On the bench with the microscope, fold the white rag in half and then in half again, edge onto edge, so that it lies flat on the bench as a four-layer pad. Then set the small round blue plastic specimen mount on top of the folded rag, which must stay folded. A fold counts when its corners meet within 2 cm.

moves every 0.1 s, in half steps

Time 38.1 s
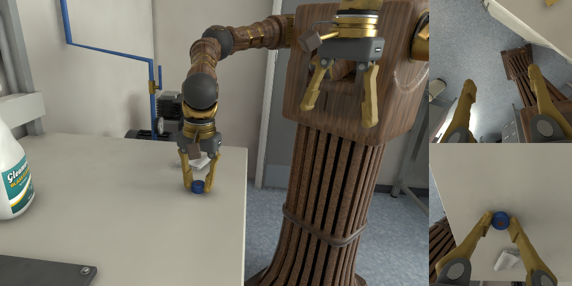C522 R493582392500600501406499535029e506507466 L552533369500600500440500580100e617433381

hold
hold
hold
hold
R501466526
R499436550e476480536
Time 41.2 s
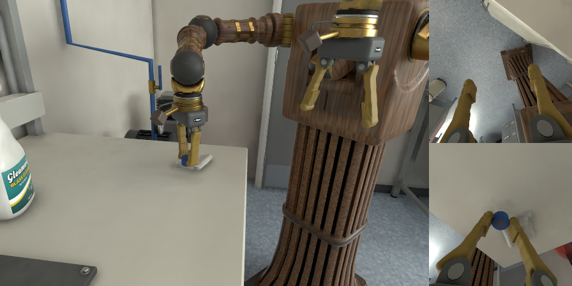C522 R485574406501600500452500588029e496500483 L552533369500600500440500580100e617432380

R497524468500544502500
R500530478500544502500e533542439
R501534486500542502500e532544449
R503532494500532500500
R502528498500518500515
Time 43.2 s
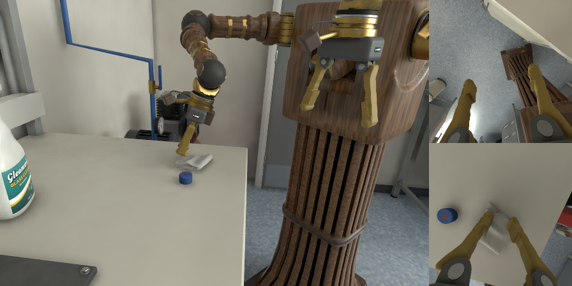C522 R480577429466594496502505600029e490497503 L552532369500600500440500580100e617432380

hold
hold
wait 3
R506498503
hold
hold
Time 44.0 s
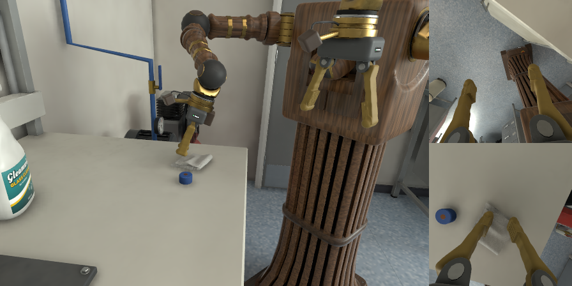C522 R480577430466594496502505600029e490497503 L552533369500600500440500580100e617432380

hold
hold
R504512502
R504524502500502500500
R506532505
R504528502
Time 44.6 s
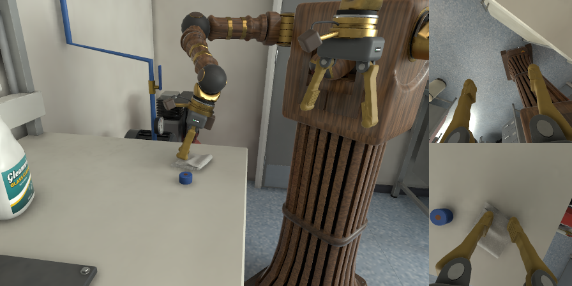C522 R480581430466594496503505600029e490498502 L552533369500600500440500580100e617432380

R504518502
R504510502500500500503
hold
R504500500502500500505
R502500498
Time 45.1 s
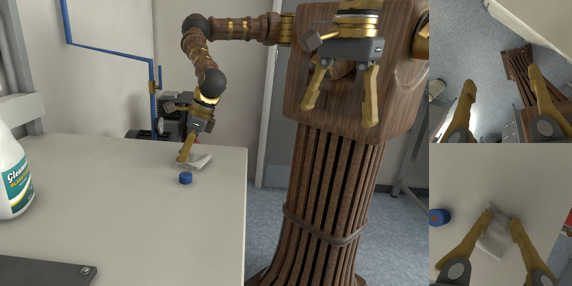C522 R480582429466594497503505600036e490499502 L552532369500600500440500580100e617432380

R502502496502500500504
R502500496
R502500496
hold
hold
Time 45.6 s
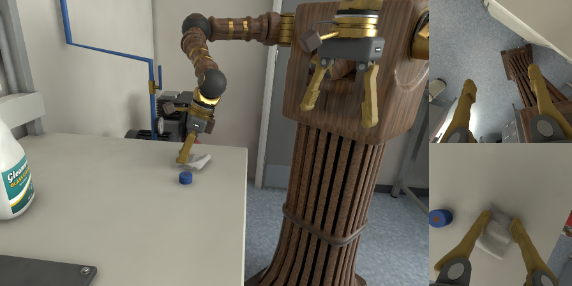C522 R480582428466594498503504600040e490499500 L552533369500600500440500580100e617432380

hold
hold
R504498502514500499500
R504494502528500499503
R504490502540496498500
R502486502538492498500
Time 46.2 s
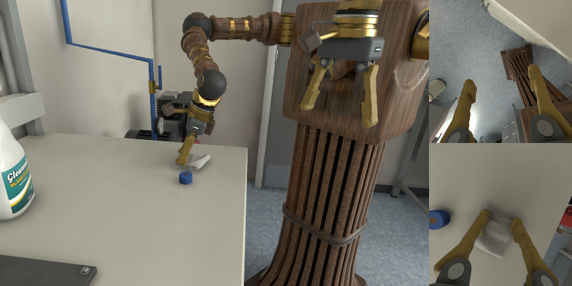C522 R480582428466594508503493600043e492498494 L552533369500600500440500580100e617432380

R500480502520492500497
R498474504500496500500e501504492
R496470504478500502500e491504531
R496470504468504501500
R498476504472504501500
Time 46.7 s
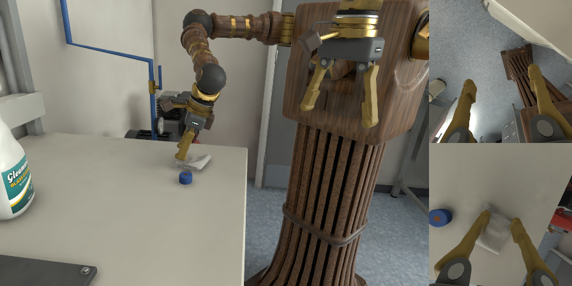C522 R479577428466594508500492600040e491496496 L552533369500600500440500580100e617432380

R502486504482502500500
hold
hold
hold
R502498502
R504498502500492500500
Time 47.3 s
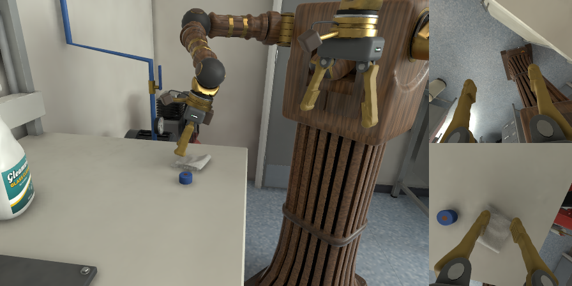C522 R479576428466594500501500600040e490495500 L552533369500600500440500580100e617432380

R506496503500478500500
R508494503498462498500
R510492505498454498500
R512494505498450498497
R512496505498448498500e498508520
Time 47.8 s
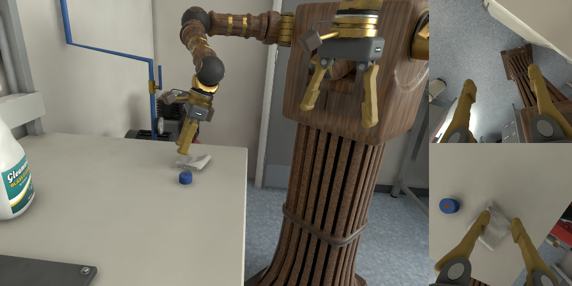C522 R480575429468594492478501598038e490494505 L552533369500600500440500580100e617432380

R512498505498448498500e498512522 Le471520485
R512498505498448498500e498512522
R514496505496450498500e498510518 Le468514483
R513500507498450498500e498510516
R514500505498450498500
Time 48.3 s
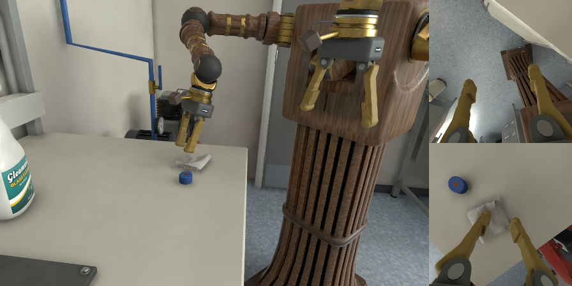C522 R482575429474595480446503584037e489494512 L552532369500600500440500580100e617432380

R514502505498450498500
R514504505496450498497
R512504505496450498500
R512504505498448498500
R511504507498448498500e500516504
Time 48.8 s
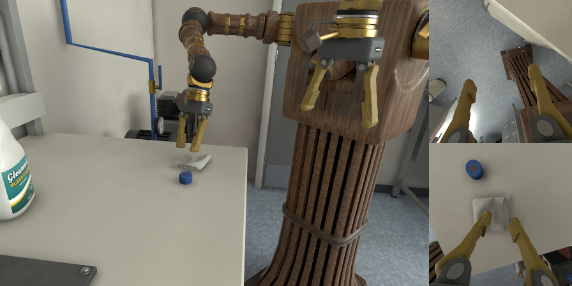C522 R484576430484594471420505560034e489494518 L552533369500600500440500580100e617432380

R512504505498448498500
R511506507498450498500
R512506505498450498500
R512506505496450500500
R512506505496448500497
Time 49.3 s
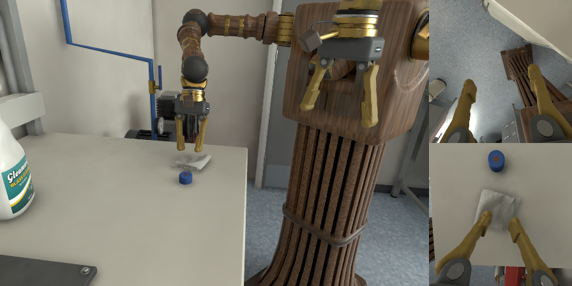C522 R485577430496594467406507532034e489495521 L552532369500600500440500580100e617432380

R511506507496448498500
R511512507498456500500e498528482
R508520505500472502500e499530476 Le473522485
R508526503501486506500
R504524502501496508500
